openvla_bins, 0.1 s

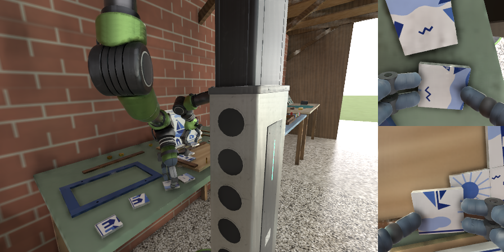R 17 101 960, 3 97 23, -74 18 -65, 42, tips 0 -29 129, 12 30 131, -12 30 131. L -70 223 654, 3 98 20, 35 18 -92, 42, tips 0 29 129, 12 -30 131, -12 -30 131. Base. Camera 358, -3 -98 -21

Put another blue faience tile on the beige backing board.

129 134 129 125 126 129 56 128 128 128 128 128 128 128 128 128 128 128 128 128 128 128 55 128 128 128 128 128 128 128 128 128 128 128 128
